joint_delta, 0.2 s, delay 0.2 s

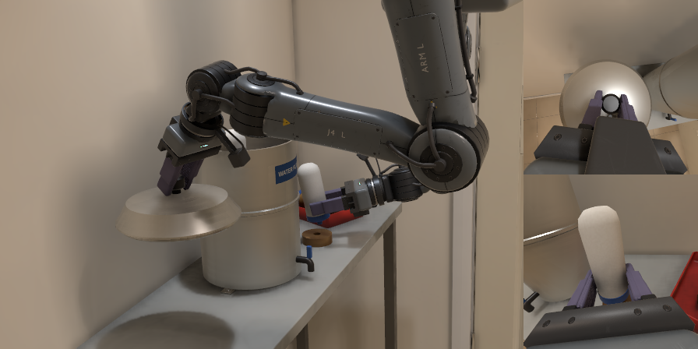R joints 17 41 -112 54 75 2 -101, 379 -321 792, 91 36 -20, 36 -93 -1, 51. L joints -17 -9 -2 124 -10 -75 -10, 439 158 979, 54 -18 -82, -31 -95 0, 31. Torso joints 558. Base. Camera -231 1176 1323, 43 -86 -27, -90 -43 -6

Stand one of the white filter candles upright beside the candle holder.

R432413604325512576561491 L500499500499500502500469 T501 B500500500
